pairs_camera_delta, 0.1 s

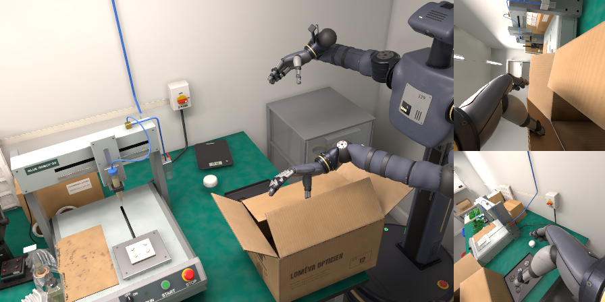R 216 -267 1553, -33 92 -21, -82 -18 54, 96, tips 15 -12 123, 21 106 124, 4 106 125, -13 107 122, -28 104 102. L 193 148 1268, -35 92 -17, 93 34 -10, 96, tips 15 12 123, 21 -106 124, 4 -106 125, -13 -107 122, -28 -104 102. Camera 1939, -7 -81 -58

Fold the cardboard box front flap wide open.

R: position x=+0 y=+0 z=+0 rotation rx=+0.1 ry=+0.0 rz=+0.0 | L: position x=+13 y=+0 z=-45 rotation rx=+0.0 ry=+0.2 rz=-0.5 thumb thumb_x=+0 thumb_y=+0 thumb_z=+0 middle middle_x=+0 middle_y=+0 middle_z=+0
